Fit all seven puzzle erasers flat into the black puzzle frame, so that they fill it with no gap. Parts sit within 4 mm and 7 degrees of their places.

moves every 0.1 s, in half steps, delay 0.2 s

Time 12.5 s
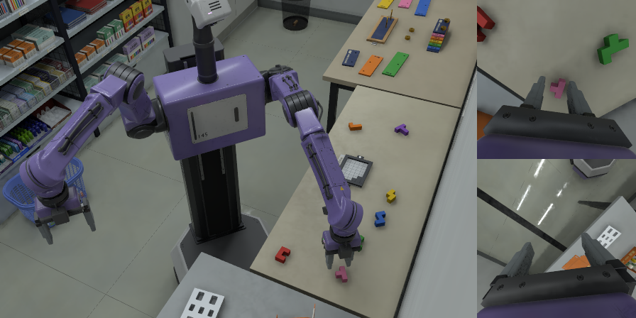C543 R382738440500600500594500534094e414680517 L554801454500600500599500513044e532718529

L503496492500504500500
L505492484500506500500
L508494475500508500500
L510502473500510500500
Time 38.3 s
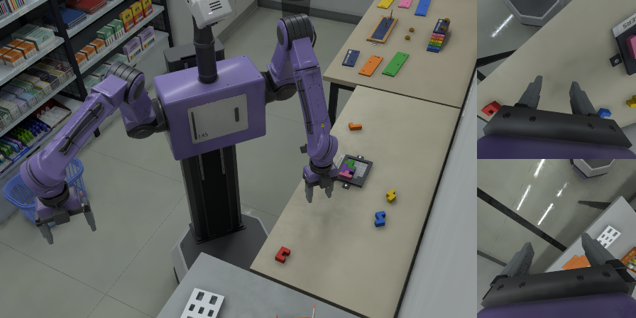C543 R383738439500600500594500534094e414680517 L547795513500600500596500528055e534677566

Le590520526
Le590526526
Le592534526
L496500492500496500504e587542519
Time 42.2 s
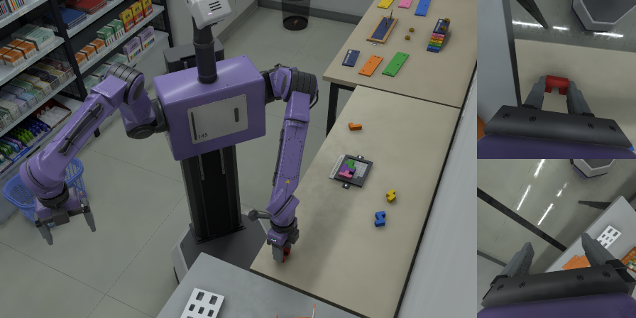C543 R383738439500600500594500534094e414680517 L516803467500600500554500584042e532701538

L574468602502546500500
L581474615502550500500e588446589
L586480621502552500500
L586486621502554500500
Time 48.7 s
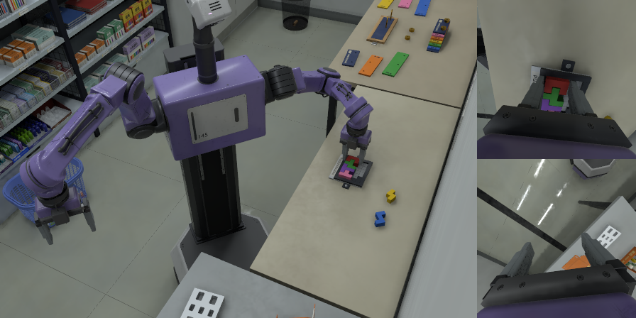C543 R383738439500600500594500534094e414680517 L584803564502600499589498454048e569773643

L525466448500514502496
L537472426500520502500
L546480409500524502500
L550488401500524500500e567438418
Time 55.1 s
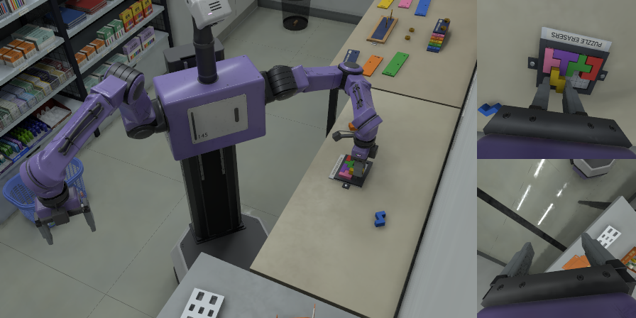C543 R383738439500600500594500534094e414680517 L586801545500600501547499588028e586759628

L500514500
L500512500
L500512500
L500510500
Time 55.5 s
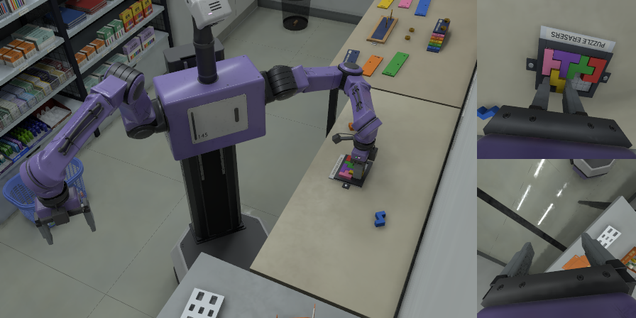C543 R383738439500600500594500534094e414680517 L586804545500600501547499588028e586760628

hold
hold
L500500500500500500510
L500500500500500500506
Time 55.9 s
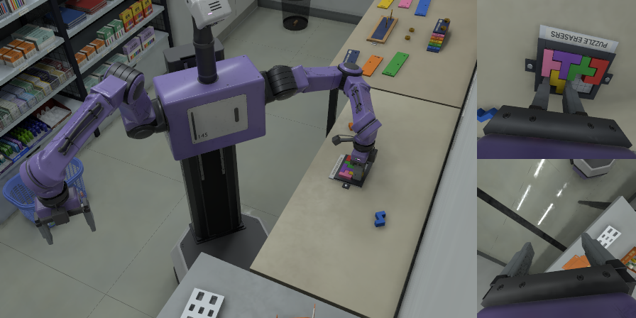C543 R383738439500600500594500534094e414680517 L586805545500600501547499588028e586760628

hold
hold
hold
L500488500
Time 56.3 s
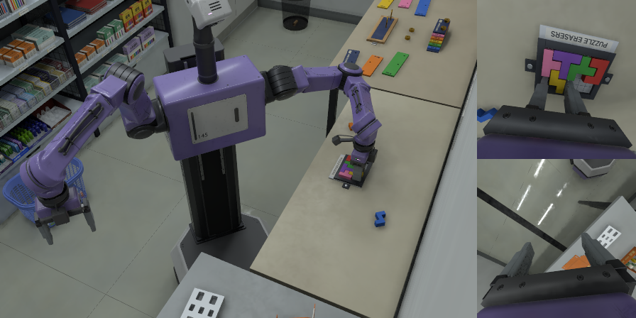C543 R383738439500600500594500534094e414680517 L586805545500600501547499588034e586760628

L500472498500498500500
L503462484500492500500
L508462463500482500511
L516468435500472500500
L521474413500464500513
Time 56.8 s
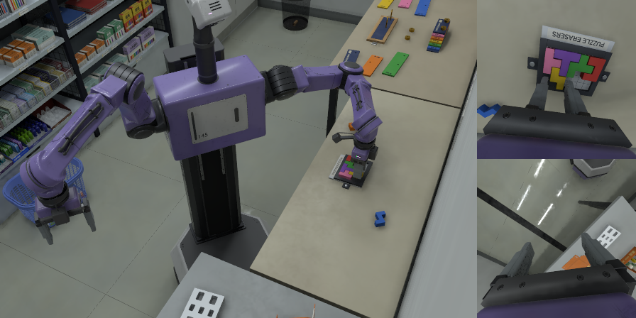C543 R383738439500600500594500534094e414680517 L586800544500600501544499590034e588755625

L524482398498458500500
L525490394498456500504
L525498392498456500500
L525502392498456498500
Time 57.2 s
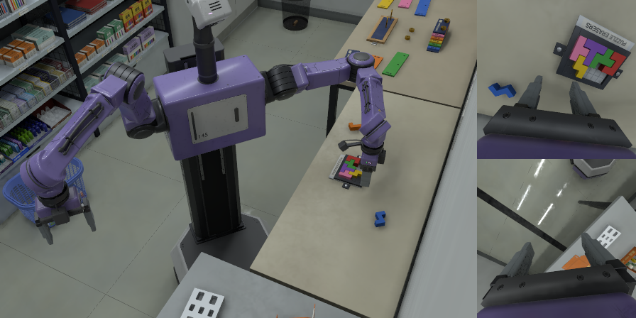C543 R383738439500600500594500534094e414680517 L590796528500600501522499597059e594734609

L525510394498458498500
L524516398496460498500
L519522417496466500500
L512524439496474500500e486498435
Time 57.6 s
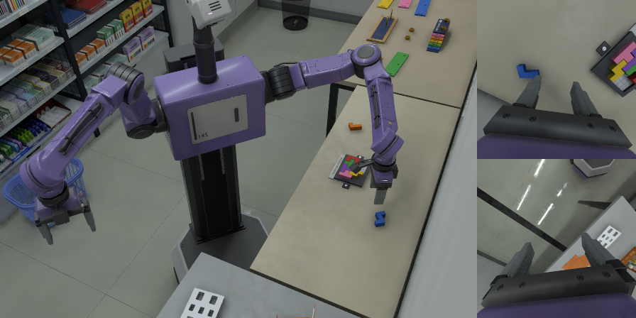C543 R383738439500600500594500534094e414680517 L594796511500600502498498600059e592722592

L508522465498484500500e494508462
L505516486
hold
hold
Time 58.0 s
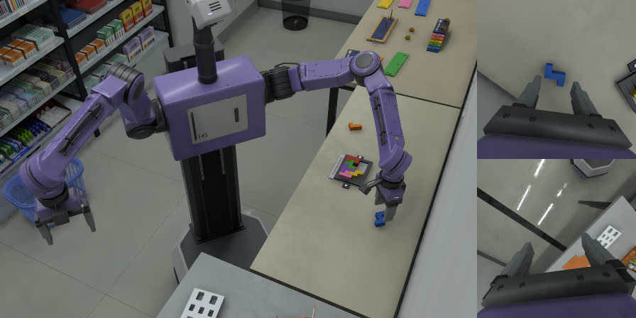C543 R383738439500600500594500534094e414680517 L597801498500600501480499598059e589721578

L500500500
hold
hold
hold
Le487474491
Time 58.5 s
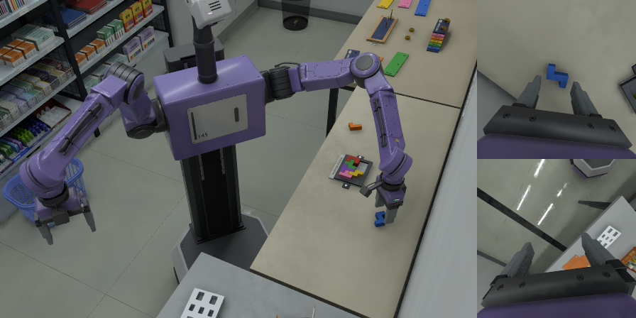C543 R383738439500600500594500534094e414680517 L597801498500600500480500598059e589721578

Le477454481
Le468442474
Le464444472
Le460446468
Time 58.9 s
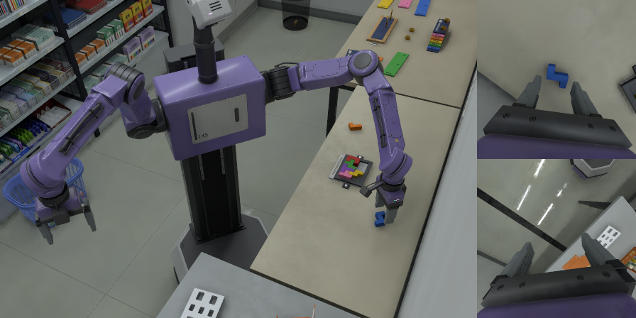C543 R383738439500600500594500534094e414680517 L597801498500600500480500598059e586715575

Le458450467
Le464462472
hold
hold
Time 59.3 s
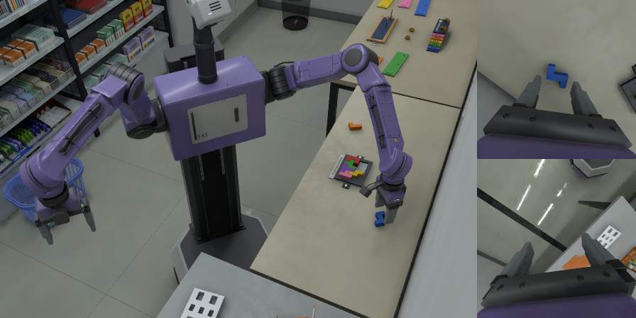C543 R383738439500600500594500534094e414680517 L597801498500600500480500598059e579706569

hold
L500516500
L500530500500500500492
L500532500
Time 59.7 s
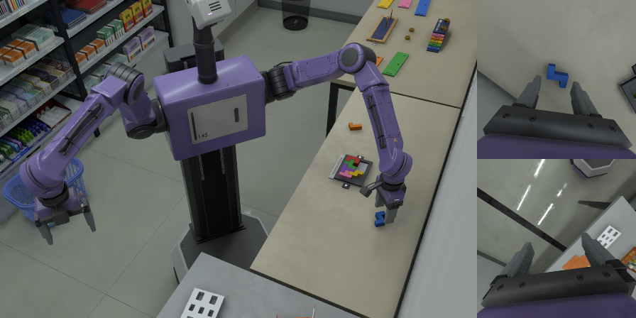C543 R383738439500600500594500534094e414681517 L597802498500600500480500598059e578705569

L500522502
hold
hold
hold
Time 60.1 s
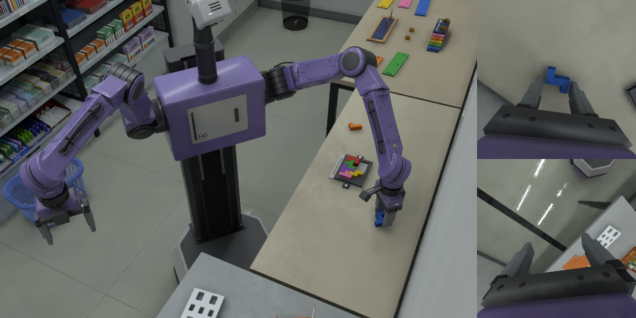C543 R383738439500600500594500534094e414681517 L597806498500600500480500598051e578707567

L500500500500498500486
hold
hold
hold
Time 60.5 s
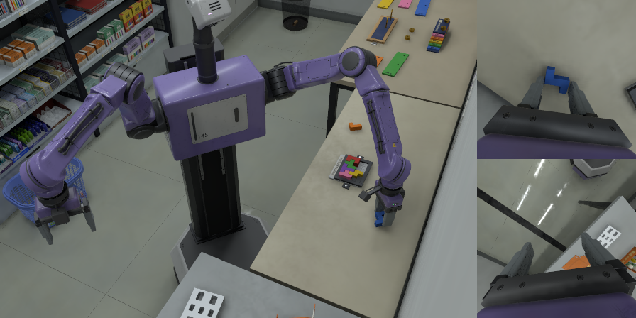C543 R383738439500600500594500534094e414681517 L597806498500600500479500598043e578707567

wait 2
L500484500
L500468502500502500500
L497456518500508500500
L496454538500516500500
L494456568500526500500e513472581
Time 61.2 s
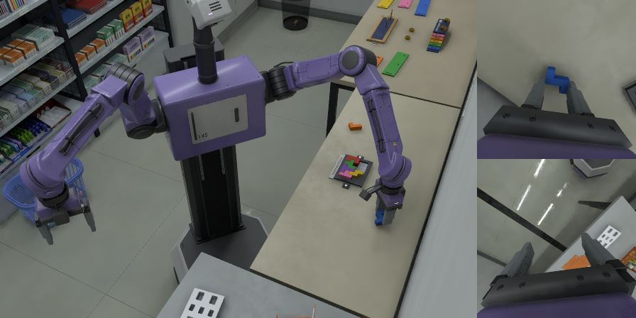C543 R383738439500600500594500534094e414681517 L597803499500600500480500598042e578704569

L494462591500532500500e518476603
L491472607500536500500e517484615
L491482611502536500500e511492616
L490490605502534500500
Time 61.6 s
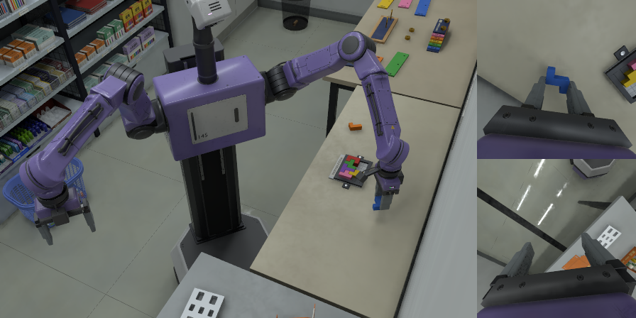C543 R383738439500600500594500534094e414680517 L596795511500600499496501600042e581700587

L488498593504532502500e463452554
L486504593504530502500e403396488
L490506601502532500500e362372444
L494506605500532498500e366398440
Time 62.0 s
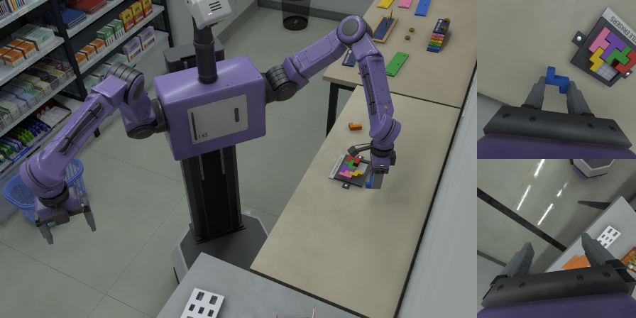C543 R383738439500600500594500534094e414681517 L594794530499600500518501598042e575692598

L496510604500532498500e397436454
L498516594500530498500e434466472
L499522574502526500500e467484486
L499520548502518500500e488496493
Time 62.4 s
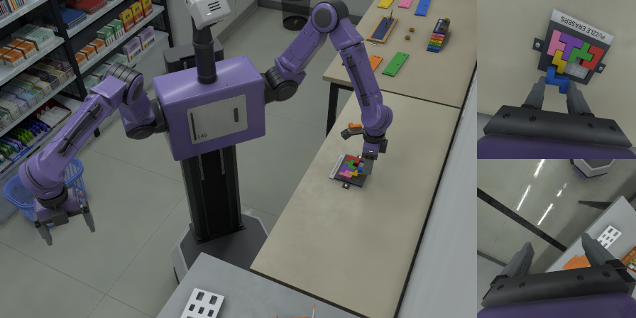C543 R382738439500600500594500534094e414680517 L592795546500600500535500594042e557679591

L497516524502510500500e497500490
L499510508e499500488
Le500500492
hold
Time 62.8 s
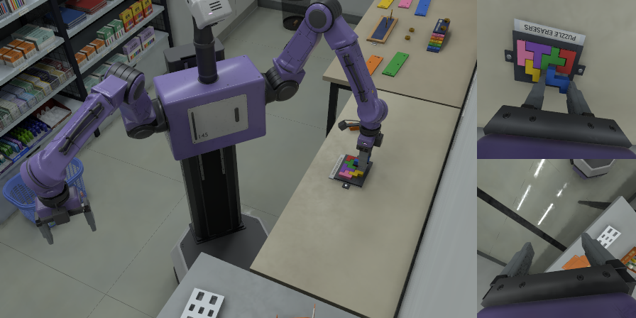C543 R383738439500600500594500534094e414680517 L592799557500600500546500589042e553677588

hold
hold
hold
hold
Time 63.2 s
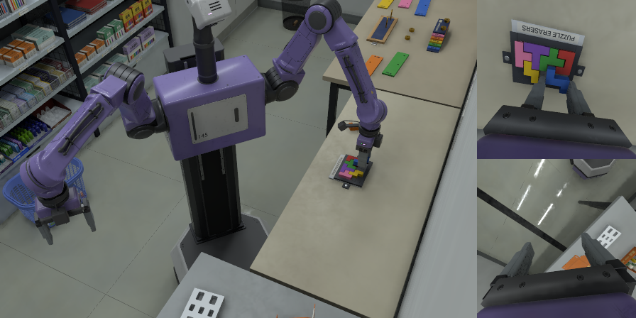C543 R383738439500600500594500534094e414680517 L592800557500600500546500589042e553677588

Le495500488
L500504502502498500500
L500508502
L498512500
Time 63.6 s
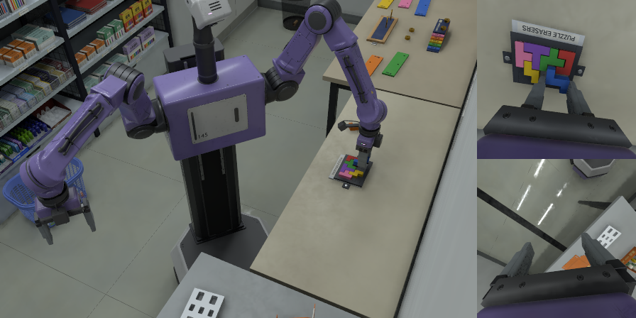C543 R383738439500600500594500534094e414680517 L592800557500600501546499589042e552677586

L500512500e505506486
L500514500e505506488
L500514500e507506490
L500512500e508506494
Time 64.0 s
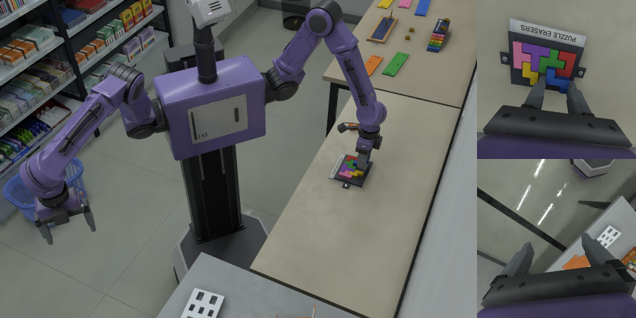C543 R383738439500600500594500534094e414680517 L592802557500600501545499589042e553678584

L500512502
L500512502
hold
hold
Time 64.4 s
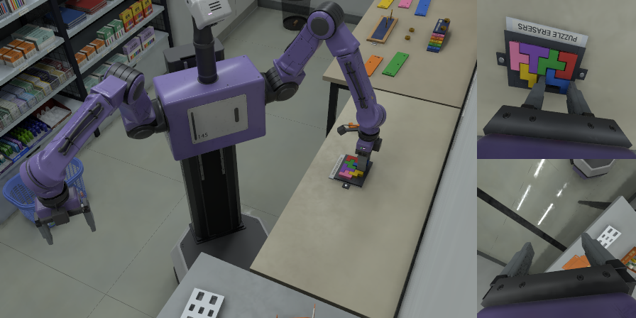C543 R383738439500600500594500534094e414680517 L592804557501600501545499589042e555679582

L500502500500500500510
L500502500500500500506
hold
hold
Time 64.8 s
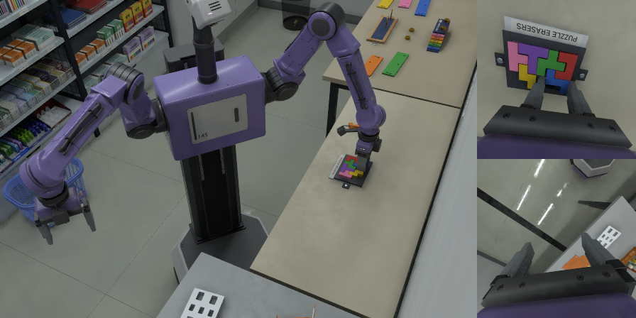C543 R383738439500600500594500534094e414680517 L592805557501600501545499589052e555679582

L500498502
L500488502
L500472502
L499464516500510500500e474482526
L500462540500524500505e468480532
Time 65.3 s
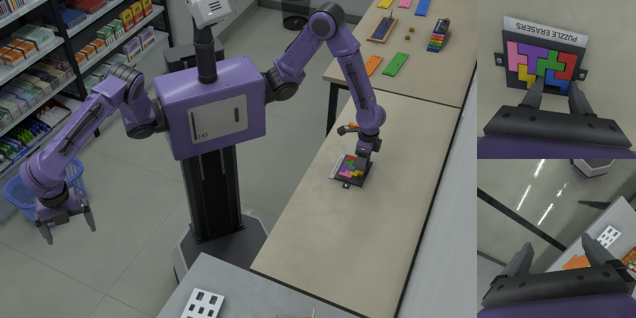C543 R383738439500600500594500534094e414680517 L592804557501600501546499589048e554678583

L502468572500542500500e457478521
L506474598500554502506e452480503
L507482614500560502500e458486495
L507490620500564500500e474492498
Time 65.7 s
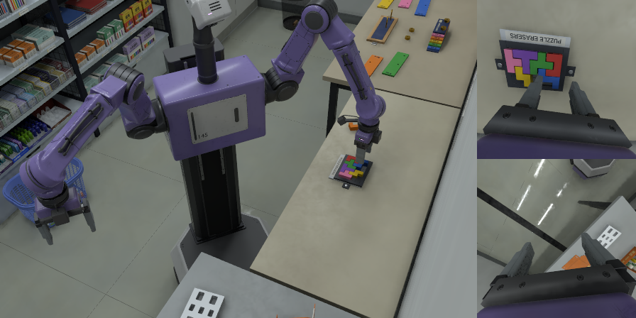C543 R383738439500600500594500534094e414680517 L592797566501600501560499580059e547674588

L508498622500564500500e490496503
L508504624500564500500e506500508
L507510620502562500500e521506515
L507516614502560500500e531508518
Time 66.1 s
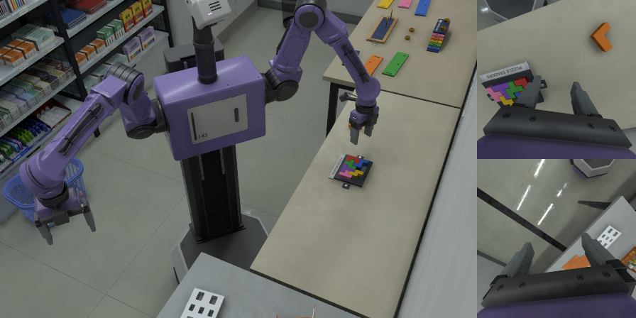C543 R383738439500600500594500534094e414680517 L593796587500600499586500550059e544673589

L506520596502552500500e535512518
L505524576502540500500e537514516
L503522546502526500500e531512508
L501516522e520508497
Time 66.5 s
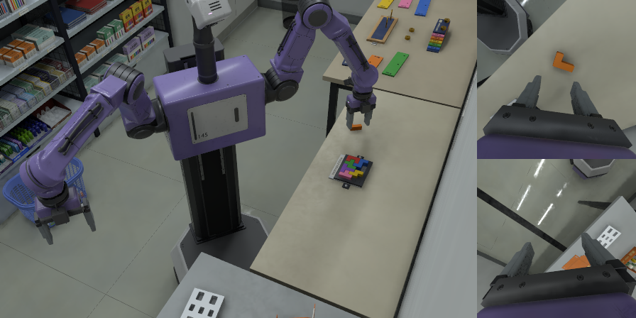C543 R383738439500600500594500534094e414681517 L595799606500600499599500517059e550675593

hold
hold
hold
hold
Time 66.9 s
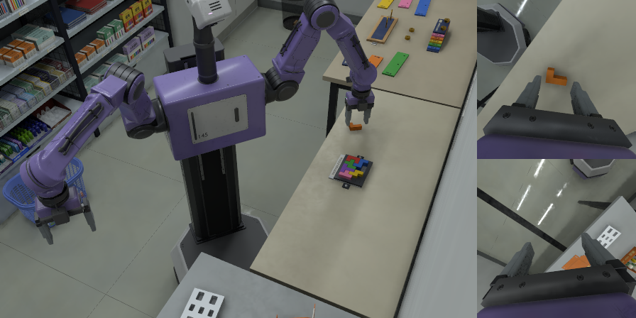C543 R383738439500600500594500534094e414681517 L595801611500600500600500509059e552676593

L500512500
L498524500e522510497
L498526500e524512495
L500518500e517510491
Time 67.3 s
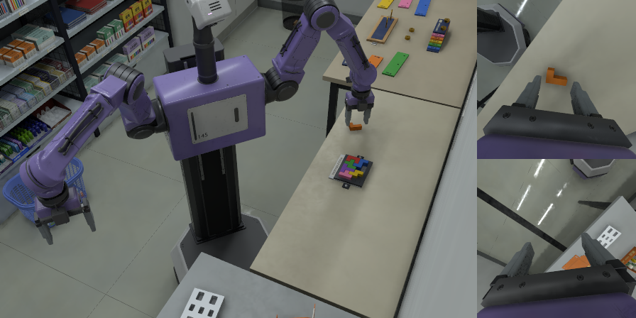C543 R383738439500600500594500534094e414680517 L595802611500600500600500509059e553676593

hold
L500502500
hold
L500500500500500500492
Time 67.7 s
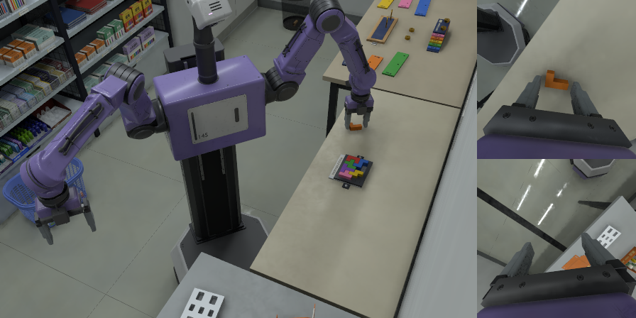C543 R383738439500600500594500534094e414681517 L595805611500600500600500509059e556678592

hold
L500500500500500500487e503502492
hold
hold
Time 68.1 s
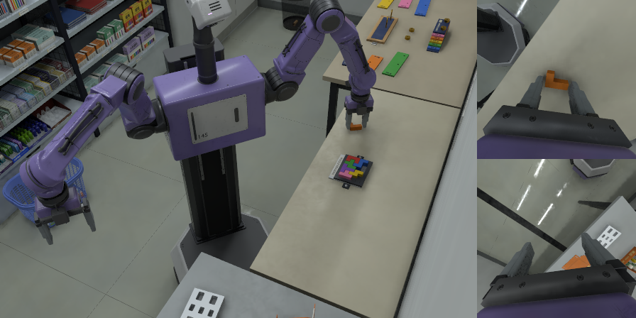C543 R383738439500600500594500534094e414681517 L595805611500600500600500509043e556678591

hold
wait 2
L500484500e489496485
L500468496500498500500e476492465
L499454478500486500500e460494432
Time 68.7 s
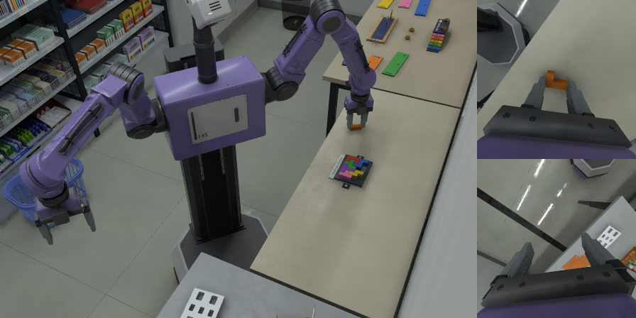C543 R383738439500600500594500534094e414680517 L595805611500600500600500509042e556678590

L497450454500472500500e450502403
L495454418500456500500e439510384
L495462390500446500500e429514388
L492474372498440500500e426520404
